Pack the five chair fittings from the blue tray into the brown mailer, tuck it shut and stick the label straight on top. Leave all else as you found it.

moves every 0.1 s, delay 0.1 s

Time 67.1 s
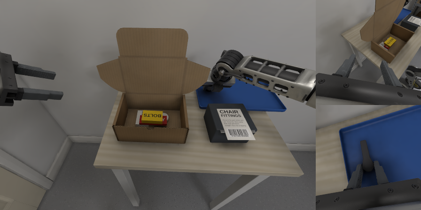C546 R556605377505587550599500490029e595547292 L436559326558562553553520418064e384573247 E502546

R507461486499498501500e518479492
R514461475499497501500
R519469464499496501500
R519480455498495501500
R507486450499495501500
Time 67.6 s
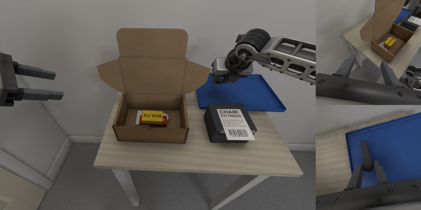C546 R561587367502587549600501494029e607538285 L436559326558562553553521418064e384573247 E502546

R492489448499495501500
R479493449499496500500
R472495452499497500500
R466496456499497500500
R461496459500497500500e491499512
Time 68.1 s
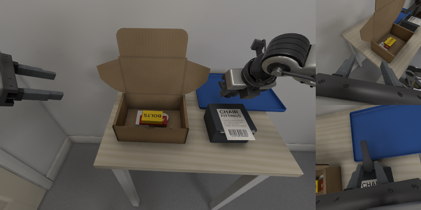C546 R556582340497587548600502502029e617536273 L436559326558562553553520418064e384573247 E502546

R456497464500497499500e483497523
R453497470500496499500
R449497478500495500500
R446497487500495500500
R444497496500495500500
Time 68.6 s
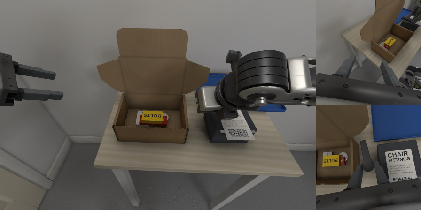C546 R532580323495587549600501509029e606536285 L436559326558562553553521418064e384573247 E502546

R443499503500494500500
R444502508500494500500e448499526
R449508512501495500500
R464519516501497500500
R480529518500498500500
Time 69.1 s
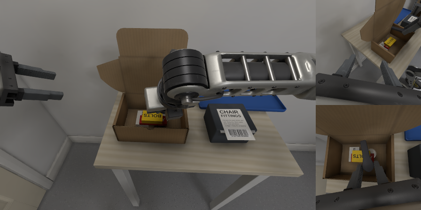C546 R502580325491587549598500519029e579537302 L437559326558562553553521418064e384573247 E502546

R492530513
R498525507
R500519503
R501516501
R501509500
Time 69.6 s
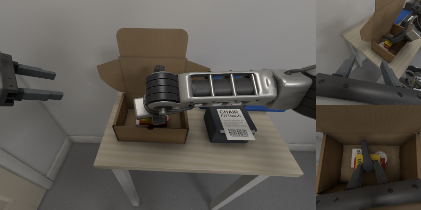C546 R496594330490587548598500520029e574544302 L436559326558562553553521418064e384573247 E502546

hold
hold
hold
R500500500500500500510
hold
hold
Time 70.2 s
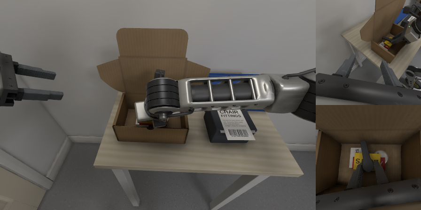C546 R497596330490587548598500520037e574546302 L436559326558562553553520418064e384573247 E502546

hold
R501493498
R501480493
R507469491501500500500
R517462492501501500500
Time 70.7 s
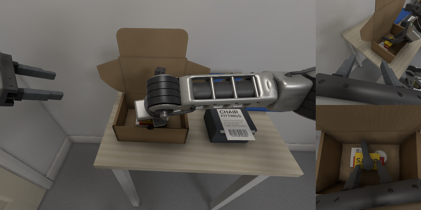C546 R497592329490587548598500520039e574544302 L436559326558562553553520418064e384573247 E502546

R531468498501502500500
R542484507502502500500e539487486
R549497513503502501500
R550503516503503501500
R550505517503503500500
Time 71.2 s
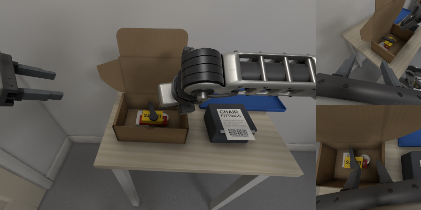C546 R515580330491585552598500518039e592537296 L436559326558562553553520418064e384573247 E502546

R550506517503503500500
R550505517503503500500
R550505518503503500500
R550505519503503500500e526497469
R550505518503503500500e524495469
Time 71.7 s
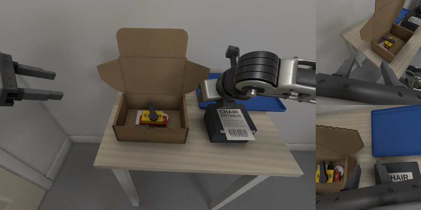C546 R542583339493582557599500512039e612538279 L436559326558562553553520418064e384573247 E502546

R550505518503503500500e520496471
R549505518503503500500e516497474
R549505519503503500500
R549505519503503500500
R549505519503503500500
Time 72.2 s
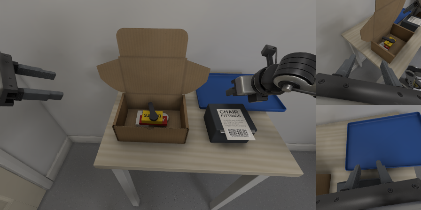C546 R569585349496579562600499507039e622536264 L436559326558562553553520418064e384573247 E502546

R549505519504503500500
R550506518504503500500
R550506518503503500500
R549505519503503500500
R548506520503503500500
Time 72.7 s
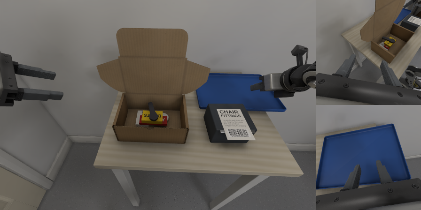C546 R596589359500575566600499501039e625536257 L436559326558562553553521418064e384573247 E502546

R547506519503503500500e498501505
R545505518503503500500e497500508
R538504515503502500500
R528504510502502500500
R517502506
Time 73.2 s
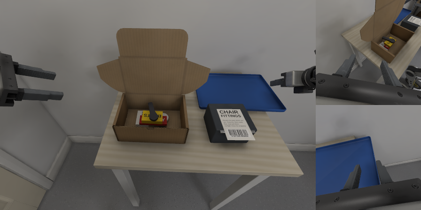C546 R621592369503571570600500496039e624537260 L436559326558562553553521418064e384573247 E502546

R507500503
R501500501501500500500
hold
hold
R500510503499500500491
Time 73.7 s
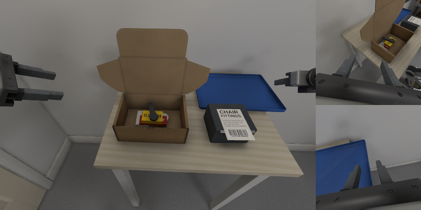C546 R625592370503570571600500495039e623538261 L436559326558562553553520418064e384573247 E502546

R499520507
R499524507
R500521505
R500518502
R499514501
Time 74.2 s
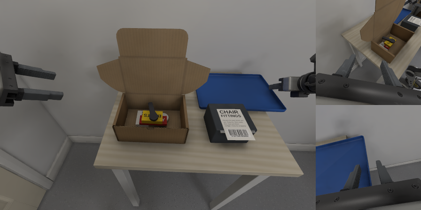C546 R625601373503571571600500495030e620542265 L436559326558562553553521418064e384573247 E502546

R500508500
hold
hold
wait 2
R500500500500500500496
hold
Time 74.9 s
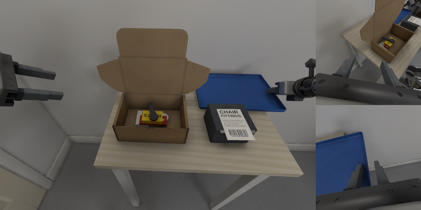C546 R625605373503571571600500495030e620544266 L436559326558562553553521418064e384573247 E502546

R500500500500500500496
hold
R500500500500500500496
hold
R500500500500500500496
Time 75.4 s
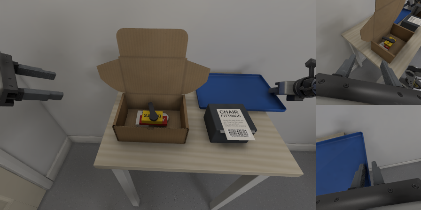C546 R625605373503571571600500495018e620544266 L436559326558562553553521418064e384573247 E502546

hold
R500500500500500500496
hold
R500500500500500500497
hold
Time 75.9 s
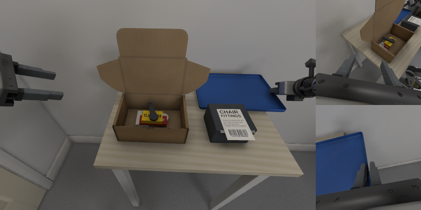C546 R625605373503571571600500495004e620544266 L436559326558562553553521418064e384573247 E502546

R500500500500500500497
hold
R495500502
R486500507
R475500511500500500500
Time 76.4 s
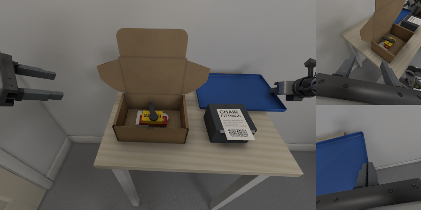C546 R624605374503571571600500495002e619544266 L436559326558562553553521418064e384573247 E502546

R467500512500500500506
R462500510
R460500506
R459500504e494499508
R460500502
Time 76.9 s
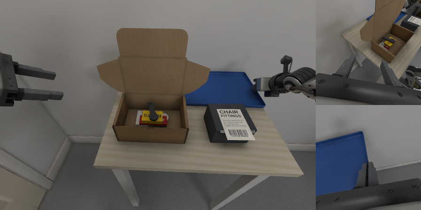C546 R605605379504571571600500495003e616545272 L436559326558562553553520418064e384573247 E502546

R459500501
R460500501
R460500502
R460500502
R463500501
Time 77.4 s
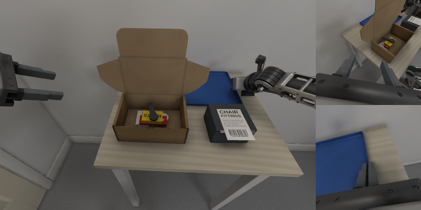C546 R583605380504571571600500495003e611547277 L436559326558562553553521418064e384573247 E502546

R467500501
R473500501e490501510
R479499501
R487499501
hold
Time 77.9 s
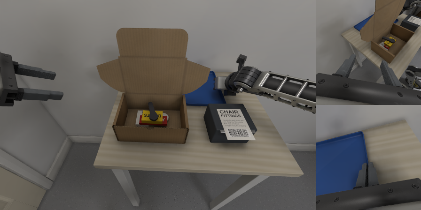C546 R568605381504571571600500495003e605549283 L436559326558562553553520418064e384573247 E502546

R499500500
R500500500
hold
R500499500500500500540
R500499500500500500540
R500500500500500500540
R501501500500500500526
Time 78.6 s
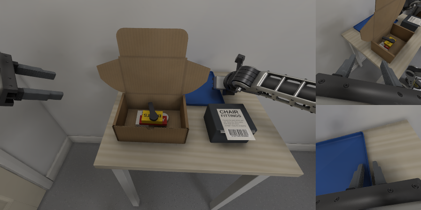C546 R567605381503571571600500495038e605549284 L436559326558562553553521418064e384573247 E502546

hold
hold
R500493499
R499480499
R498467498502496498500
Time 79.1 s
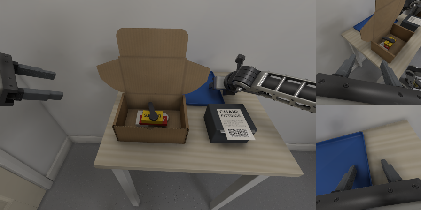C546 R568604381503571571600500495064e605548283 L436559326558562553553520418064e384573247 E502546

R496461494503491495500
R494465491504488493500
R492473491505487492500
R492480491506485492500e512488489
R492482490506485492500
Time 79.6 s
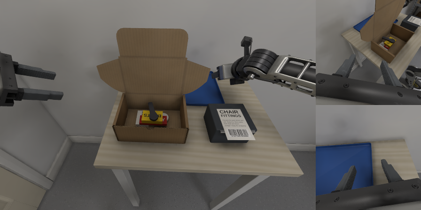C546 R565586377498566575599490511064e610542280 L436559326558562553553521418064e384573247 E502546

R492482489505485492500
R492482490505485492500
R492482490505485493500 L501501508502500501500
R492482490505485493500 L503501522504499502500
R492483489505486492500 L504501537507498504500
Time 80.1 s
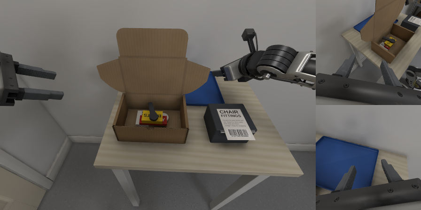C546 R561576372485559579589474536064e616536274 L437560328558562553553522418064e384573248 E502546

R492482489506486492500 L504502548509498506500
R491482489506485492500 L505502554511498507500e511499534
R492482490505485492500 L505502556511498507500e517504536
R491484489505486492500 L507502554511498507500
R489485489505486493500 L508502550511498506500
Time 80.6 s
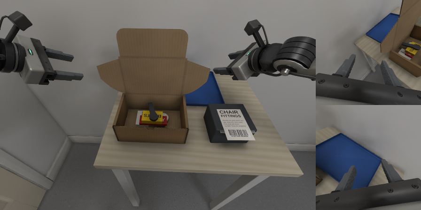C546 R556567366472555579571456555064e619532269 L439561353550558565552540424064e388571263 E502546

R486489491504489495500 L512503537508498505500
R483496495502495497500 L517503517
R484501497 L515502504502499501500
R492501499 L507501500
hold
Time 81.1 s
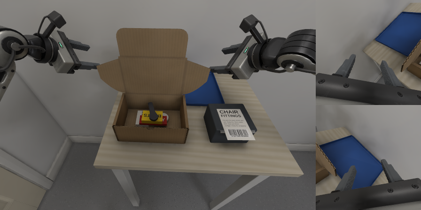C546 R548562362465553577558448562064e619530269 L446562368544553572550552431064e396572274 E502546

R500500500
hold
R496501499e499497503 L503500498
R490501499500499500500 L508500494
R488500496500498500500 L509500491500499500500
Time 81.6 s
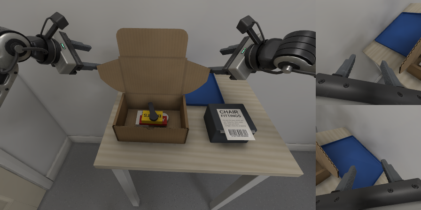C546 R547563362465553577558448562064e619530269 L448563367544553572550552431064e396573274 E502546

R492501491 L506500489
R494500485 L505500485
R492500480 L506500480
R489500478 L509500477
R485499478 L512500476e499507490
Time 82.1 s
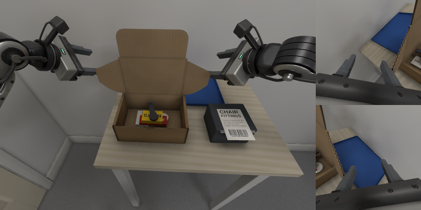C546 R543563355464553577557447563064e620530268 L450562359543553573551553432064e394574270 E502546

R483500480 L515500479500500499500
R481500483 L518500481
R479500485 L520500484
R477500488e489499516 L522500487
R478500493500499500500 L521500491500502500500
